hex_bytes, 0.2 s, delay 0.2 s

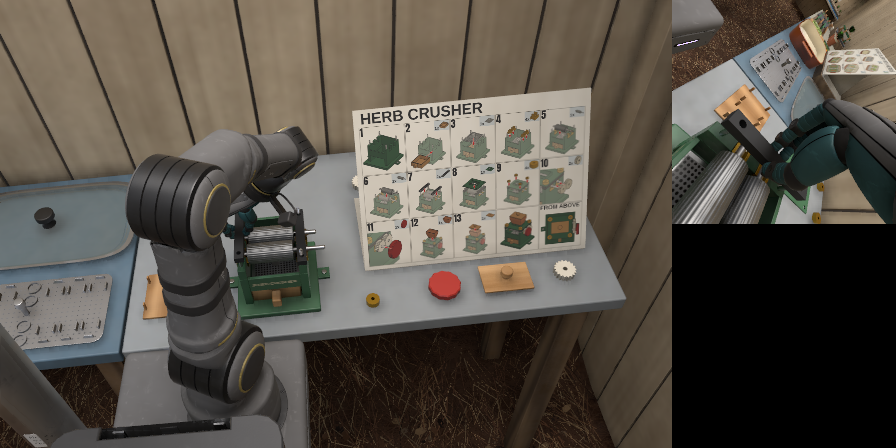R -211 809 709, -4 99 15, -100 -4 -4, 11, tips 13 25 104, 18 47 106, 4 49 105. Base. Camera 956, -4 75 66, 100 5 0

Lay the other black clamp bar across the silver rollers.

8097FE83F800800800FFF81C7FE7F9800800800800800800800800800
